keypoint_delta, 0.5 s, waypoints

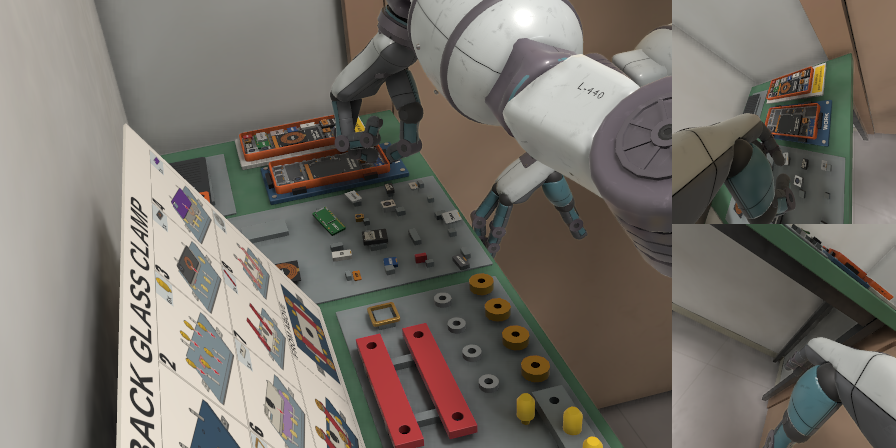R 228 731 1050, 9 100 2, -99 9 -4, 119, tips 21 -14 152, 30 130 154, 6 130 154. L 3 494 908, 5 94 -33, 83 -22 -51, 6, tips 24 -39 133, 26 -77 136, 9 -54 92. Base. Camera 1407, -6 54 84, 99 11 0

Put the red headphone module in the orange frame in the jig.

R499500500t500500500i500500500m500500500 L521523439510466447511457419t500500500i500500500m500500500 B500500500
